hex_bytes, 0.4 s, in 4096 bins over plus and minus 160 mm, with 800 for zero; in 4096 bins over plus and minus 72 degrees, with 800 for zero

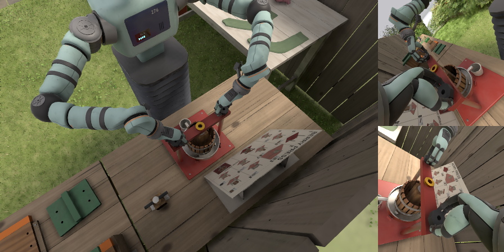R -87 701 277, -1 100 0, 99 1 -13, 31, tips 11 17 104, 18 61 105, 3 61 105. L 101 701 409, 1 100 0, 83 -1 55, 32, tips 14 -17 105, 18 -62 106, 4 -62 105. Base. Camera 966, -5 90 43, 100 5 0

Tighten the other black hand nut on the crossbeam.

7FE80380680980BD43C9A80D83D7FF7F77D27F47FE7F78038097F97F88097F9849CAA8017EF8007FB7FF80B8008008007FF801801
